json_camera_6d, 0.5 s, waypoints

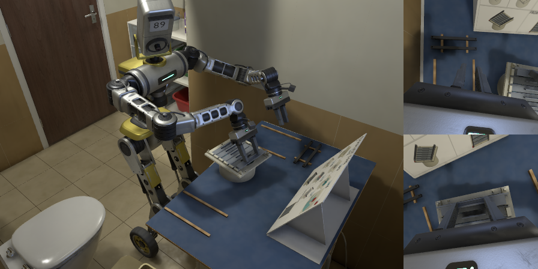R 198 83 1328, 35 91 20, -73 41 -55, 59. L 357 -58 1445, 34 92 19, -76 39 -52, 22. Base. Camera 1810, -1 -81 -58
{"right": {"position": [0.198, 0.083, 1.328], "rotation": [0.581, -0.044, -0.812, -0.732, 0.406, -0.546], "gripper": 0.059}, "left": {"position": [0.357, -0.058, 1.445], "rotation": [0.555, -0.034, -0.831, -0.760, 0.385, -0.523], "gripper": 0.022}, "base": [0.000, 0.000, 0.000]}

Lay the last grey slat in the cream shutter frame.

{"right": {"position": [0.198, 0.085, 1.330], "rotation": [0.582, -0.045, -0.812, -0.731, 0.408, -0.547], "gripper": 0.055}, "left": {"position": [0.357, -0.058, 1.445], "rotation": [0.555, -0.034, -0.831, -0.760, 0.385, -0.524], "gripper": 0.022}, "base": [0.000, 0.000, 0.000]}
